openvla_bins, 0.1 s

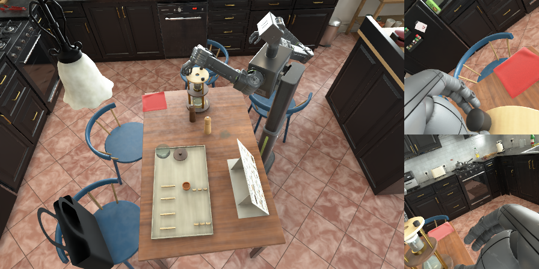R 381 -696 1810, -53 85 2, -79 -50 36, 27, tips 13 20 105, 18 59 106, 3 59 106, -11 60 102, -23 61 92. L -107 -444 1752, 1 58 81, 96 -23 15, 30, tips 13 -18 104, 20 -60 105, 6 -61 105, -8 -34 53, -18 -34 48. Base. Camera 1516, 0 -58 -81

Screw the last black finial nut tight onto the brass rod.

128 128 128 128 128 128 86 128 128 128 128 128 128 128 128 128 128 128 128 128 128 128 128 128 128 128 128 128 81 128 128 128 128 128 128 128 128 128 128 128 128 128 128 128 128 128 128
